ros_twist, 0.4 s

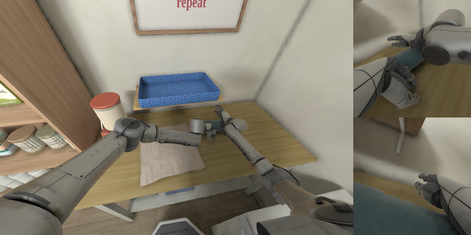R 765 -404 16, 46 27 -85, 89 -19 42, 39, tips 30 105 101, 29 155 105, 5 165 111, -19 157 105. L 586 -313 29, -21 -37 -91, -86 51 0, 20, tips 16 -32 134, 25 -68 136, 7 -69 135, -11 -69 131. Base. Camera 139 -14 673, 72 -9 -69, -13 -99 0

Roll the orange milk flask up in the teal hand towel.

right_twist: {linear: {x: -0.190, y: 0.010, z: 0.056}, angular: {x: 0.00, y: 0.00, z: 0.00}}
right_gripper: {position: 0.039}
right_thumb: {thumb_x: 0.000, thumb_y: 0.000, thumb_z: 0.000}
right_index: {index_x: 0.000, index_y: 0.000, index_z: 0.000}
right_middle: {middle_x: 0.000, middle_y: 0.000, middle_z: 0.000}
right_ring: {ring_x: 0.000, ring_y: 0.000, ring_z: 0.000}
left_twist: {linear: {x: -0.002, y: 0.001, z: 0.002}, angular: {x: 0.00, y: 0.00, z: 0.00}}
left_gripper: {position: 0.020}
left_thumb: {thumb_x: 0.000, thumb_y: 0.000, thumb_z: 0.000}
left_index: {index_x: 0.000, index_y: 0.000, index_z: 0.000}
left_middle: {middle_x: 0.000, middle_y: 0.000, middle_z: 0.000}
left_ring: {ring_x: 0.000, ring_y: 0.000, ring_z: 0.000}
cmd_vel: {linear: {x: 0.000, y: 0.000}, angular: {z: 0.000}}
